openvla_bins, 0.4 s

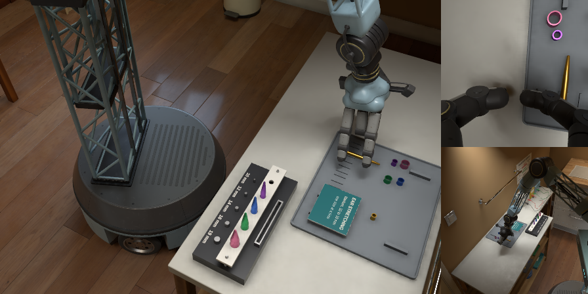R 381 -61 1143, 32 58 75, -47 79 -41, 13, tips 0 -19 158, 30 124 157, 0 17 160, -30 125 157. Base. Camera 881, 0 -66 -75

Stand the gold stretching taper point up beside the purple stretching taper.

132 175 106 115 105 179 21 128 128 128 128 128 128 128 128 128 128 128 128 128 128 128
